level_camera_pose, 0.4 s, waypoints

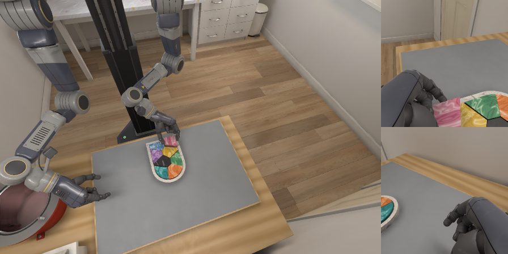R -284 659 164, 48 79 39, 64 0 -77, 40, tips 15 9 124, 15 84 125, 6 44 74, -10 40 66, -22 39 59. L -61 703 376, 17 79 -59, -96 0 -28, 30, tips 15 -14 124, 15 -75 126, 6 -44 65, -10 -42 58, -22 -42 52. Base. Camera 763, 3 85 53, 100 -4 0
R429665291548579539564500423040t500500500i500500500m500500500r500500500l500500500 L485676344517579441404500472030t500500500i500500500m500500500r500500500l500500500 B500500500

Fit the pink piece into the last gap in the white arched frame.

Rl500500499 L485676344517579441404500472015t500492499i501508499r500501501l501501501
